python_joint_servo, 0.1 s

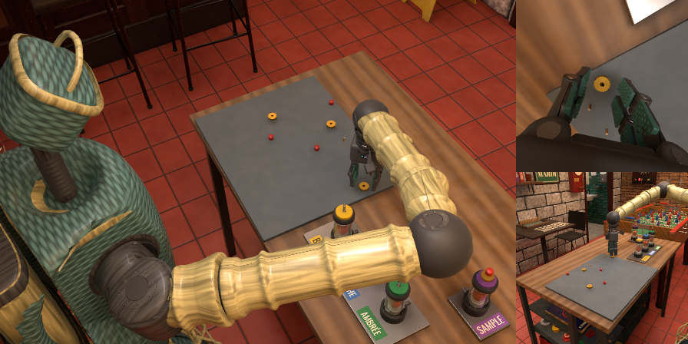R joints 106 39 64 104 -82 -72 30, 742 -139 900, 0 0 -100, -51 86 0, 44. Torso joints 624. Base. Camera -52 -791 2124, 37 54 -76, 77 -63 -7
arm.servo_j([1.845, 0.675, 1.125, 1.806, -1.424, -1.262, 0.520])
arm.gripper.move(0.044)
torso.move(0.624)
base.move(0.000, 0.000, 0.000)

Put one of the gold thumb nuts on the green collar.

arm.servo_j([1.839, 0.672, 1.119, 1.803, -1.430, -1.253, 0.523])
